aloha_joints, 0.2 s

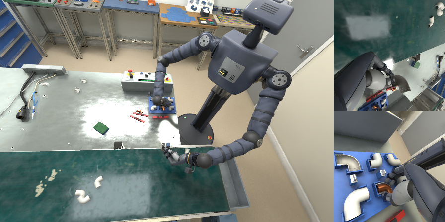R joints 30 44 -63 88 72 -100 -143, 327 -283 36, 0 0 -100, -100 -3 0, 22, tips 15 28 124, 24 66 125, 6 65 125, -10 41 60, -22 40 54. L joints 48 21 -47 64 83 -56 91, 657 18 243, 1 -99 -12, -45 -11 89, 0, tips 15 -39 125, 17 -52 126, 7 -44 68, -10 -41 61, -21 -40 55. Torso joints 824. Base. Camera 899 121 1011, -48 -30 -83, -67 73 13
[0.837, 0.363, -0.817, 1.118, 1.455, -0.975, 1.591, 0.00, 0.015, -0.039, 0.125, 0.017, -0.052, 0.126, 0.007, -0.044, 0.068, -0.010, -0.041, 0.061, -0.021, -0.040, 0.055, 0.517, 0.766, -1.091, 1.532, 1.257, -1.752, -2.502, 0.23, 0.015, 0.028, 0.124, 0.024, 0.066, 0.125, 0.006, 0.065, 0.125, -0.010, 0.041, 0.060, -0.022, 0.040, 0.054, 0.824, 0.000, 0.000, 0.000]

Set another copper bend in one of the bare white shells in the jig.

[0.749, 0.341, -0.709, 1.091, 1.598, -0.920, 1.448, 0.00, 0.015, -0.043, 0.123, 0.018, -0.048, 0.124, 0.006, -0.044, 0.069, -0.010, -0.041, 0.061, -0.021, -0.040, 0.055, 0.526, 0.790, -1.078, 1.579, 1.278, -1.779, -2.478, 0.26, 0.015, 0.027, 0.124, 0.024, 0.067, 0.125, 0.006, 0.066, 0.125, -0.010, 0.041, 0.061, -0.022, 0.040, 0.055, 0.825, 0.000, 0.000, 0.000]
